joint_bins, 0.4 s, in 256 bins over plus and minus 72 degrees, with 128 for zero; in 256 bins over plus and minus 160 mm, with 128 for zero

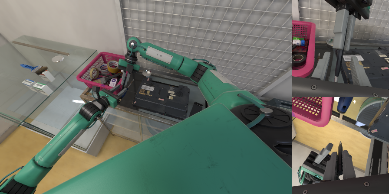R joints 59 36 -57 92 -80 91 66, 568 -118 172, -30 52 -80, -33 -84 -42, 9. L joints 34 26 -61 111 -152 23 14, 552 -93 153, 49 -85 -17, -86 -50 0, 40. Torso joints 814. Camera 121 -33 645, 52 -26 -81, -45 -89 0

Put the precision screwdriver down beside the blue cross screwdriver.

128 128 128 128 128 128 128 0 128 128 128 128 128 128 128 57 128
